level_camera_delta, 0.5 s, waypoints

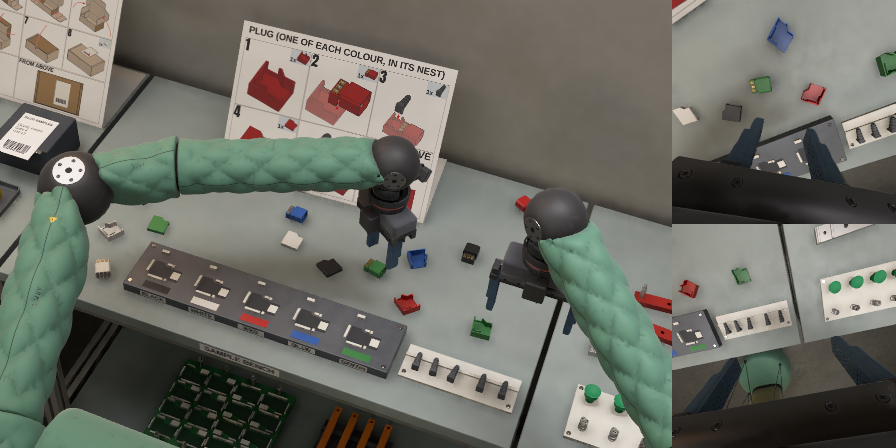R 355 1304 1055, 0 100 0, 93 0 -36, 110. L 144 1412 1271, 0 100 0, 53 0 -85, 49. Base. Camera 1532, 3 73 69, 100 -5 0

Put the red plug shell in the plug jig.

R499500501500500500500 L553572475500513499500 B500500500
